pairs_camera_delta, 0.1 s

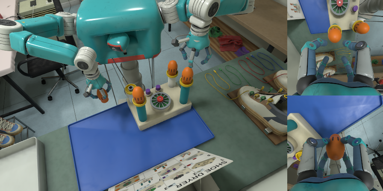R -196 -9 827, 9 60 80, -55 -64 54, 41, tips 0 -26 122, 27 0 122, 0 29 122, -27 0 122. L 200 -144 699, 9 60 80, -88 -32 34, 54, tips 0 34 123, 34 0 123, 0 -34 123, -34 0 123. Base. Camera 1631, -9 -60 -80

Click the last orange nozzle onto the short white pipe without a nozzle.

R: position x=+35 y=-31 z=-20 rotation rx=+0.1 ry=+0.0 rz=+0.1 grip=-15 thumb thumb_x=+0 thumb_y=+26 thumb_z=-14 index index_x=-36 index_y=+0 index_z=-22 middle middle_x=+0 middle_y=-37 middle_z=-22 ring ring_x=+35 ring_y=+0 ring_z=-21 | L: position x=+0 y=+0 z=+0 grip=+1 thumb thumb_x=+0 thumb_y=-1 thumb_z=+0 index index_x=+0 index_y=+0 index_z=+0 middle middle_x=+0 middle_y=+0 middle_z=+0 ring ring_x=+0 ring_y=+0 ring_z=+0 | base forward=+0 left=+0 turn_left=+0.0
